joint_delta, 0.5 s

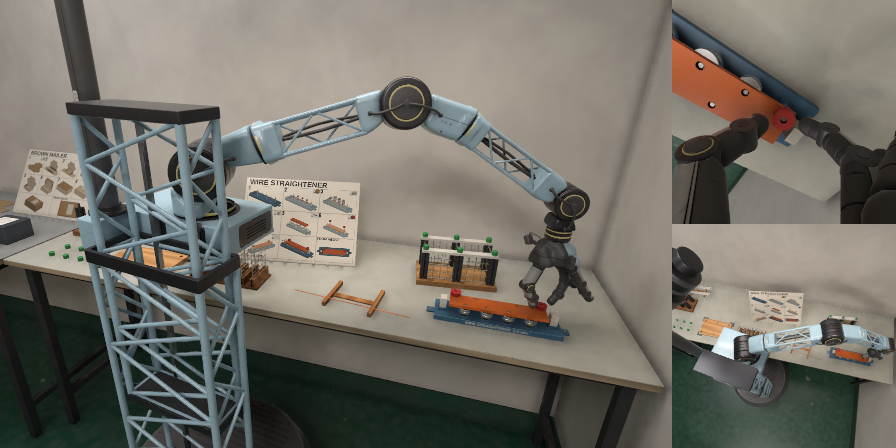R joints 64 67 -8 57 9 57 -20, 402 -818 83, 0 -1 -100, 62 -78 1, 34, tips 0 -30 176, 30 124 157, 0 27 178, -30 117 163. Torso joints 576. Base. Camera -694 -687 653, 85 38 -36, 41 -91 2

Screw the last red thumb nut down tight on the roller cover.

R538500583498407496129499t500501500i500500500m500500500r500504496 B500500500
